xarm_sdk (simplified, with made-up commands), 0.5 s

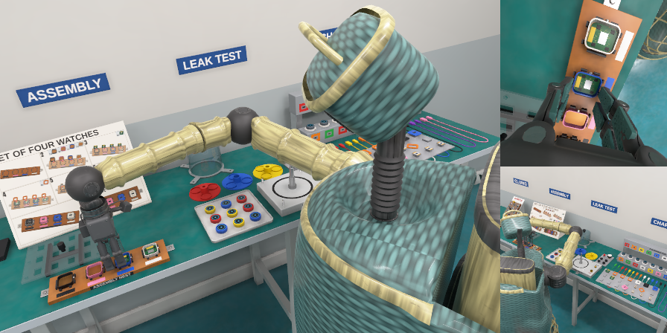R 697 169 823, -1 0 -100, -87 50 1, 47. Base. Camera -84 484 1459, 56 -67 -49, -80 -59 -11
arm.set_servo_cartesian([697.0, 168.8, 823.0, 179.7, -0.1, -119.8])
arm.set_gripper_position(356)
base.move(0.0, 0.0, 0.0)

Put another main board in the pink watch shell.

arm.set_servo_cartesian([696.2, 161.8, 833.6, 179.7, -0.1, -117.8])
